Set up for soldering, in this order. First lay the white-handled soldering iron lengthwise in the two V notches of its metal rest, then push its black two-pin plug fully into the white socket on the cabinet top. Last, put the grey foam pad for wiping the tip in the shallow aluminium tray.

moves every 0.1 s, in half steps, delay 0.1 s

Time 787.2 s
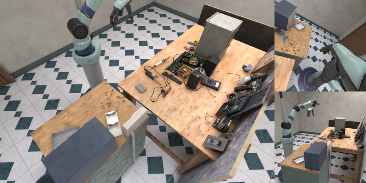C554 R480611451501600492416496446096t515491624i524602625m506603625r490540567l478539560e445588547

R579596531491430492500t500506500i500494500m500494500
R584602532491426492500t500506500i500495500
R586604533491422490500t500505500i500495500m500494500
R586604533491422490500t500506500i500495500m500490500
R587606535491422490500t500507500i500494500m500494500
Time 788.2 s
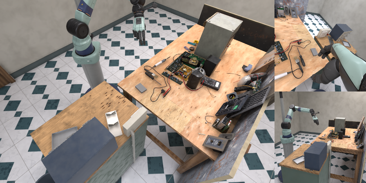C554 R513650463520598492499492400062t515509624i524586625m506585625r490540566l478539559e431586559

R588606531492422488500t500511500i500488500m500488500r501500500
R586606531492424488500t500510500i500488500m500488500r500500501l500500501
R582604528493426490500t500504500i500498500m500498500r499500500
R577598526493436490500t501514497i499494499m500494498r499500498l500501498
R569594518495450491500t500503500i500496500m500495500r500500499l501500500
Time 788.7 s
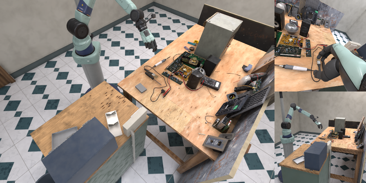C554 R530671470527596500547486413037t515522624i524573626m506574625r490540566l479539560e437578542

R558592511498466492500m500496500l500500501
R549590501t500500501i500499500r500500501l500500501
R535574497t501515496i499492498m500493498r500500498l500500498
R522548495t500501500i500499500m500499500r500500501l500499500
Rt499496501r500500501l500500501
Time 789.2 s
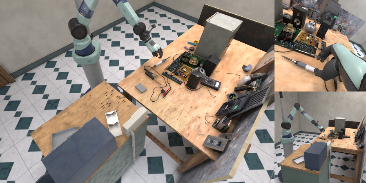C554 R540688471530595503562483423017t516534623i523565624m506566624r490540565l479539558e448581529

hold
hold
hold
R507524502
R514546504
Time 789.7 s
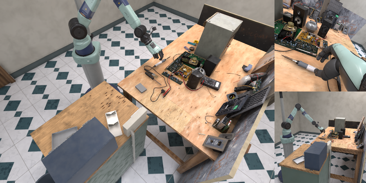C554 R541690471531595504562483424027t515526624i524567625m506568625r490540566l478539560e449582529

R518564505
R518564503
R515558501
R513548502
R509532503
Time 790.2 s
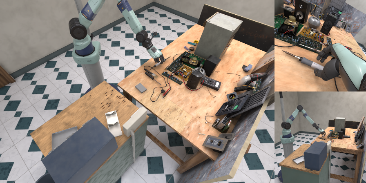C554 R544702472531595504562483424027t515526624i524567625m506568625r490540566l478539560e457589529

hold
R502506499
Rt501506500i500495500m500496500
R500504500498498501500
Ri500495500m500496500
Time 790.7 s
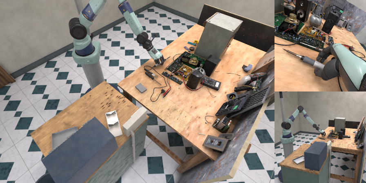C554 R545704472531595504562483424022t515528625i524565626m506566625r490540566l478539560e458590529

R500502500t500505500i500495500m500496500
R500502500500500500500t499500500i500499500m500495500
Rt500502499i500498499m501500500
Rt500507498i499496499m500499499r500500499l501500499
Rt501513496i499493498m500496498r500500497l501500497
Rt501516495i499492497m499494497
Rr500500497l501500497
